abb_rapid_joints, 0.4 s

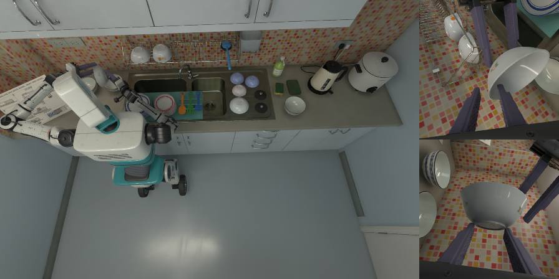R joints 32 0 -49 101 -2 -33 117, 560 173 278, 73 69 2, 1 -4 100, 60. L joints 119 77 -109 117 91 -32 91, 566 235 348, 75 -50 -44, -26 38 -89, 36. Torso joints 366. Base. Camera -401 -489 1350, 39 0 -92, -4 -100 -2
T_ROB_R: MoveAbsJ [32.1,0.3,-48.6,101.5,-1.7,-33.0,117.2], vmax, fine, tool0;
T_ROB_R: g_MoveTo 60.4;
T_ROB_L: MoveAbsJ [119.2,77.0,-109.0,117.0,90.6,-31.8,90.8], vmax, fine, tool0;
T_ROB_L: g_MoveTo 35.5;
Set_torso [366.5];
Set_base [0.0,0.0,0.0];

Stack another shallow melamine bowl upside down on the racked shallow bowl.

T_ROB_R: MoveAbsJ [32.6,2.1,-48.4,102.9,-0.1,-33.5,116.8], vmax, fine, tool0;
T_ROB_R: g_MoveTo 50.8;
T_ROB_L: MoveAbsJ [120.1,82.0,-106.6,116.8,98.2,-35.8,81.7], vmax, fine, tool0;
